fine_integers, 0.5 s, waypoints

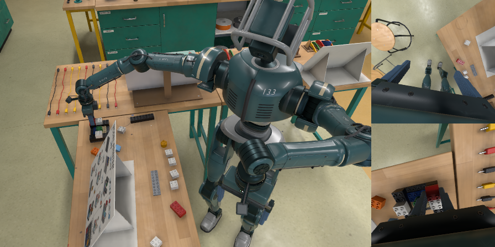R 307 -730 48, 0 0 -100, -70 -71 -1, 31. L 530 160 371, 0 0 -100, 0 -100 0, 110. Base. Camera 935 243 1044, -61 -39 -69, -55 84 1
30676,-72980,4844,-29026,11861,-24,3062,52968,15972,37104,31413,6,4,11000,0,0,0

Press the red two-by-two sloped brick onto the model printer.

30767,-72925,3365,-29106,11786,23,0,52972,15956,37109,31415,7,2,11000,0,8,-1
